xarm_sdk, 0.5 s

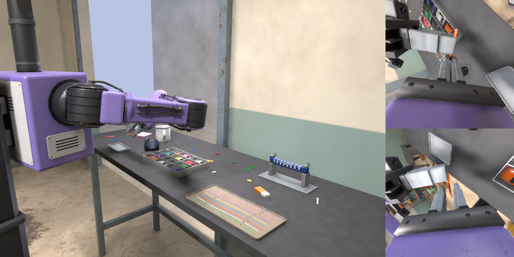R 474 50 125, -15 69 -71, 15 -69 -71, 21. L 512 73 125, 15 -69 -71, -15 69 -71, 6. Base. Camera -339 -849 434, 80 56 -24, 57 -82 0
right.set_servo_cartesian([474.2, 50.4, 125.4, -134.9, 0.3, 12.2])
right.set_gripper_position(192)
left.set_servo_cartesian([511.8, 72.9, 125.4, -134.9, 0.2, -167.6])
left.set_gripper_position(55)
base.move(0.0, 0.0, 0.0)

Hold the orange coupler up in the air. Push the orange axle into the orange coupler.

right.set_servo_cartesian([472.5, 36.3, 133.4, -136.0, 0.1, 12.2])
right.set_gripper_position(273)
left.set_servo_cartesian([513.9, 72.6, 124.3, -135.5, 0.0, -167.7])
left.set_gripper_position(0)
